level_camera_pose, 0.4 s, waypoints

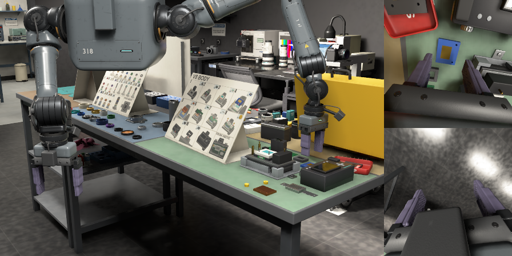R -351 437 1053, 0 100 0, -99 0 15, 94. L 394 451 1392, 0 100 0, -79 0 -61, 58. Base. Camera 1393, 0 26 97, 100 2 0
R412609513500600500401500515094 L598613598500600500421500439058 B500500500

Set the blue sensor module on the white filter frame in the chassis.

L599624598500600500421500439058
